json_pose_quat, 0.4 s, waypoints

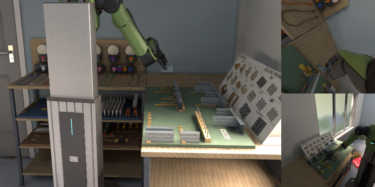R 472 -419 161, -5 -55 -83, 100 0 -6, 0, tips 14 42 124, 24 53 125, 6 53 125, -10 43 56. Base. Camera -1585 -616 579, 95 17 -28, 18 -98 0
{"arm": {"position": [0.472, -0.419, 0.161], "rotation": [0.184, 0.671, 0.682, -0.225], "gripper": 0.000, "thumb": [0.014, 0.042, 0.124], "index": [0.024, 0.053, 0.125], "middle": [0.006, 0.053, 0.125], "ring": [-0.010, 0.043, 0.056]}, "base": [0.000, 0.000, 0.000]}

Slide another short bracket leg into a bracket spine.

{"arm": {"position": [0.475, -0.422, 0.093], "rotation": [0.168, 0.667, 0.695, -0.208], "thumb": [0.017, 0.062, 0.115], "index": [0.022, 0.044, 0.122], "middle": [0.005, 0.044, 0.120], "ring": [-0.010, 0.042, 0.057]}}
